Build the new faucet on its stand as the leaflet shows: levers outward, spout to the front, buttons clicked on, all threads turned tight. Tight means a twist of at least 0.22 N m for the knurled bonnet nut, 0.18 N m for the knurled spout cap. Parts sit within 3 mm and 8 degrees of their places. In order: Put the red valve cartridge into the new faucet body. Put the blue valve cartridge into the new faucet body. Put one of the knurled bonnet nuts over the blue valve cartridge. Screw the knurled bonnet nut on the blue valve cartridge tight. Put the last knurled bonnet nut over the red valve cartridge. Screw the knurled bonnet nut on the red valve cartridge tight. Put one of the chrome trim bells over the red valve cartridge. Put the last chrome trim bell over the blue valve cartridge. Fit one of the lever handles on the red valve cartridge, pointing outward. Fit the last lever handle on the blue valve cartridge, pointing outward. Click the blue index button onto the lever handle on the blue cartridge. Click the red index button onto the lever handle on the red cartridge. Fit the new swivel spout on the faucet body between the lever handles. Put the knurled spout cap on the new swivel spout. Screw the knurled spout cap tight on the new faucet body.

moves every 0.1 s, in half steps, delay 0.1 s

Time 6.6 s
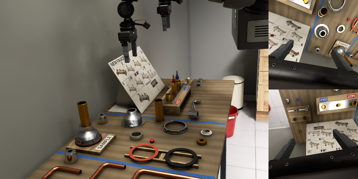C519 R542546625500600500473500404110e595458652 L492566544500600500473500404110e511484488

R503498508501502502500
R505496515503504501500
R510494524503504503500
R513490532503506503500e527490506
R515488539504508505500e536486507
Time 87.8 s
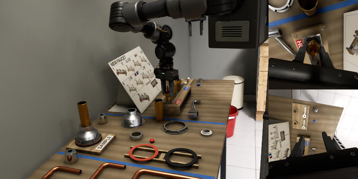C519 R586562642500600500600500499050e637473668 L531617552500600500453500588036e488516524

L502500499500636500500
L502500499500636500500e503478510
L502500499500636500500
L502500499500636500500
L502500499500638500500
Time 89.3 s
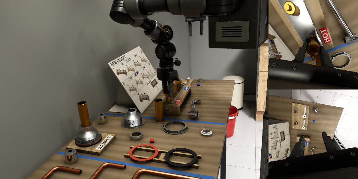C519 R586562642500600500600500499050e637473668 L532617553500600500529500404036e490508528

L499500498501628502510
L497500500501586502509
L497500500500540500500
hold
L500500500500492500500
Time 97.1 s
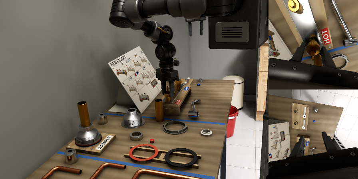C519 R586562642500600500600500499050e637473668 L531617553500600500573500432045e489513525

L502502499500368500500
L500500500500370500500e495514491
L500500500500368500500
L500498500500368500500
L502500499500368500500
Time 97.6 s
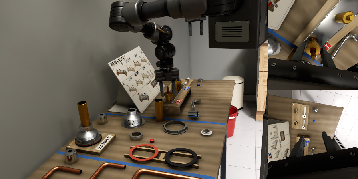C519 R586562642500600500600500499050e637473668 L532617553500600500595500532045e487518523

L502500499500370500500
L502500499500368500500e498512494
L498500501500368500500
L500500500500368500500
L500500500500368500500
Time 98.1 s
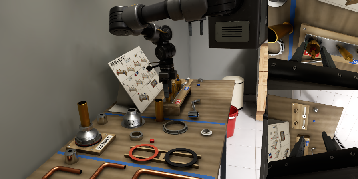C519 R586562642500600500600500499050e637473668 L532617553500600500517500599045e487522520

L500500500500370500500e501494504
L499500498500370500500
L499500498499370498500e501496502
L502498499499368498500
L500500500500368500500e502492506
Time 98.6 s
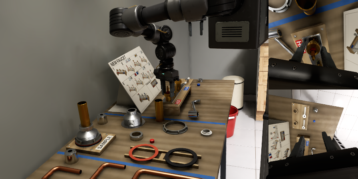C519 R586562642500600500600500499050e637473668 L532617552500600500421500562045e487523520

L500500500500376500460e501486507
L500500500500416500460
L502500499500462500460
L502500499500492500460
L502500499500500500490
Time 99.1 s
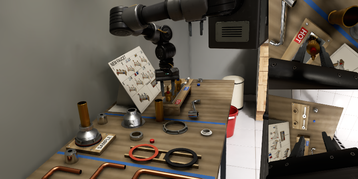C519 R586562642500600500600500499050e637473668 L532617553500600500400500497037e487521521

L502500499500500500490
L502500499500500500490
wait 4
L502500499500544500500
L502500499500588500500
L502500499500616500500
L500500500500618500500e502480509
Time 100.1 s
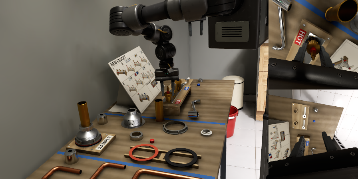C519 R586562642500600500600500499050e637473668 L532617553500600500405500531037e487520522

L500500500500618500500
L500500500500620500500
L500500500500620500500
L500500500500618500500e506484511
L500500500501620502500
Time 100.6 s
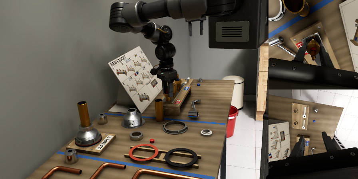C519 R586562642500600500600500499050e637473668 L532617552500600500471500596037e488516523

L500500500501620502500
L500500500501618502500e506484511
L500500500500618500500
L500500500500618500500
L500500500500614500500e506482511
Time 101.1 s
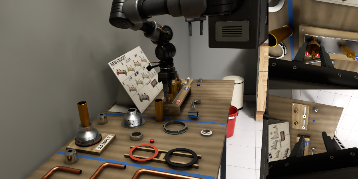C519 R586562642500600500600500499050e637473668 L532617552500600500564500577037e489513526

L500500500500598500500
L500500500500580500500
L500500500500566500500
L500500500500562500500
L500500500500560500500
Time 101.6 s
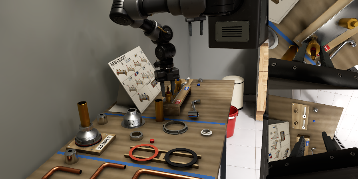C519 R586562642500600500600500499050e637473668 L532617552500600500598500521037e490510527

L500500500500562500500
L501500502500562500500e499504498
L501500502501562502500
L500500500500562500500
L502500499500562500500
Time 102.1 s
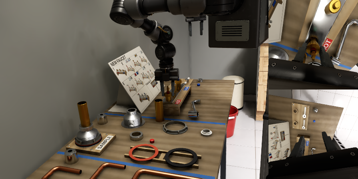C519 R586562642500600500600500499050e637473668 L532617553500600500594500467037e490510528

L502500499500548500500
L500500500500494500500
hold
hold
hold
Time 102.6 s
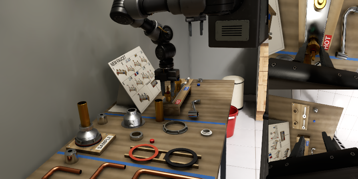C519 R586562642500600500600500499050e637473668 L532617553500600500589500454036e490510528

hold
L500500500500510500500
L500500500500522500500
L500500500500522500500
L499500498500514500500
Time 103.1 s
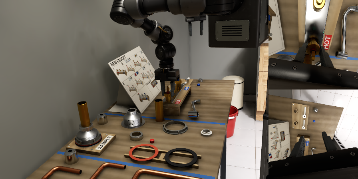C519 R586562642500600500600500499050e637473668 L532617553500600500585500448036e490510528

hold
hold
L499500498500504500514
hold
hold
hold
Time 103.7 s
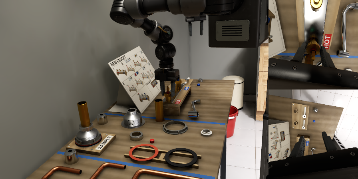C519 R586562642500600500600500499050e637473668 L531617553500600500584500446050e490509528

L500496500
L502482499
L499462496500500500514
L489440476500496500500
L475430451500492500500e474434454
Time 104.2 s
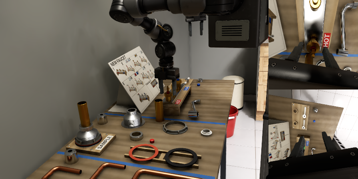C519 R586562642500600500600500499050e637473668 L531613552500600500584500445064e489504526

L456448418500488500500
L445478393500484500500e439494380
L437502377500482500500e437524357
L436510375500482500500e443542336
L436512375500482500500e457534328
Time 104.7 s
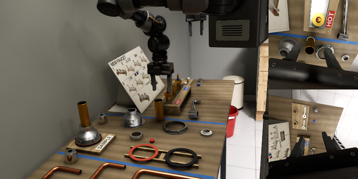C519 R586562642500600500600500499050e637472669 L520605530500600500589500455064e476502498

L438512378500480500500e472538311
L435508381498480501500e492530311
L429510383498480501500e509518313
L418512389500480500500e527510317
L409512396500480500500e540508330
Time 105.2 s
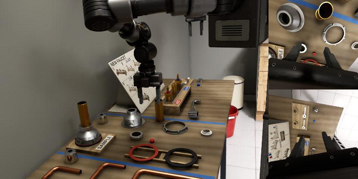C519 R586562642500600500600500499050e637473669 L506607505500600500595500468064e474508462

L398512405500480500500e548508356
L391510412498480501500e544500390
L385510425498482501500
L380510437498482501500
L373508447500482500500
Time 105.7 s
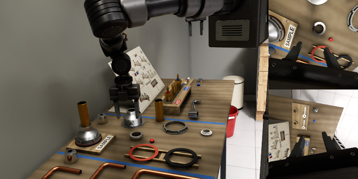C519 R586562641500600500600500499050e637473669 L479610481500600500599500485064e484509429

L371510451500480500500
L370510454501480502500
L369510455500482503500
L370508457500482503500
L377508459498482501500
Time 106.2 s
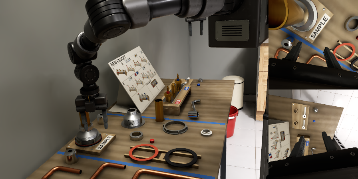C519 R586562642500600500600500499050e637473669 L449613469500600501600500501064e483510433

L395508466498484501500
L416508474498488501500
L445512485
L471516492
L490518497
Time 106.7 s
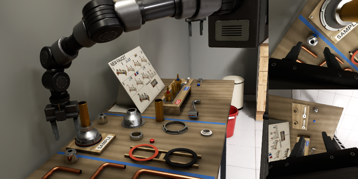C519 R586562642500600500600500499050e637472668 L428615462501600500599499511064e478514445

L497514500
L500508500501498502500
hold
hold
L504510499
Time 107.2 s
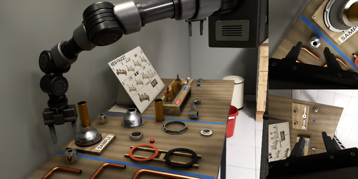C519 R586562642500600500600500499050e637473668 L427618462500600500599500512064e478516445

L509524495497498500500
L511540494
L509548495500498500500
L505552496
L503548498
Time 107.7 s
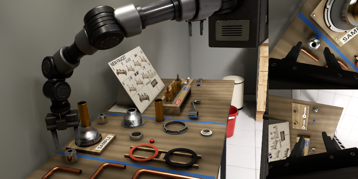C519 R586562642500600500600500499050e637473668 L429625461500600500599500513064e478521446

L502538499
L501526502
L501516502
L500510500
hold
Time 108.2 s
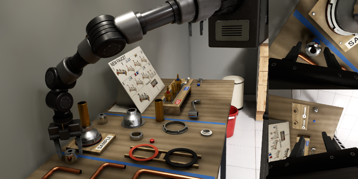C519 R586562642500600500600500499050e637473669 L429632461500600500599500513064e478526449

hold
L500500500
L500500500500500500460
L500500500500500500460
L500500500500500500460
hold
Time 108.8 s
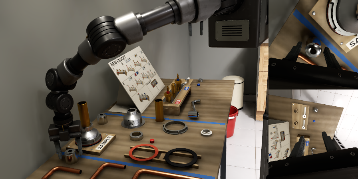C519 R586562642500600500600500499050e637473668 L429633461500600500599500513049e478526449

L500500500500500500460
L500498500500500500490
L500498500500500500490
L500498500500500500490
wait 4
L503480500
L504458502
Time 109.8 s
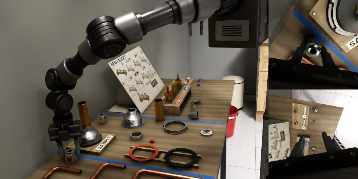C519 R586562642500600500600500499050e637473668 L429632461500600500599500513046e478525449

L508422504e497436464
L519398511
L540384525
L565392538
L590412554499500498500
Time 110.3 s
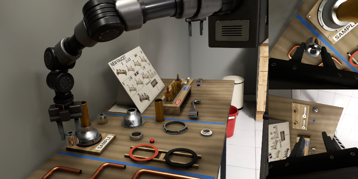C519 R586562642500600500600500499050e637473668 L436610465499600500599501513046e481509436

L605438563
L615464573
L620480576
L623488577
L623490579e487492528
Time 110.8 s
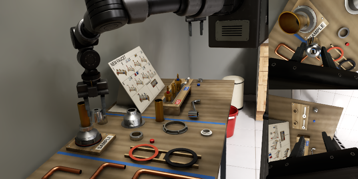C519 R586562642500600500600500499050e637473668 L462600481499600499599501513046e483505431

L620490582
L618490586
L614490591
L609490595
L605490598e467494630
